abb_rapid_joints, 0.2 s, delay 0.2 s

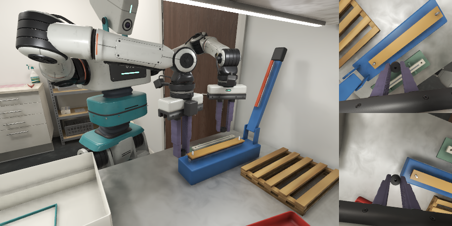R joints 109 27 -111 86 -72 79 -114, 512 -133 131, 1 0 -100, 21 98 1, 25. L joints 113 14 -122 71 -59 75 -8, 551 100 134, 1 0 -100, -81 -59 -1, 25. Torso joints 374. Base. Camera 759 -511 398, -58 75 -31, 79 61 -1
T_ROB_R: MoveAbsJ [109.3,26.8,-110.9,85.7,-71.9,79.5,-113.8], vmax, fine, tool0;
T_ROB_R: g_MoveTo 25.1;
T_ROB_L: MoveAbsJ [113.5,13.7,-122.3,70.7,-59.3,74.9,-7.8], vmax, fine, tool0;
T_ROB_L: g_MoveTo 25.4;
Set_torso [374.2];
Set_base [0.0,0.0,0.0];

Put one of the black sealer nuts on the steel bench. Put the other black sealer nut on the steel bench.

T_ROB_R: MoveAbsJ [103.1,32.9,-114.1,85.3,-77.2,74.3,-117.7], vmax, fine, tool0;
T_ROB_R: g_MoveTo 12.1;
T_ROB_L: MoveAbsJ [116.4,11.2,-121.9,86.9,-60.4,67.9,9.6], vmax, fine, tool0;
T_ROB_L: g_MoveTo 12.4;
Set_base [-0.1,0.1,0.0];
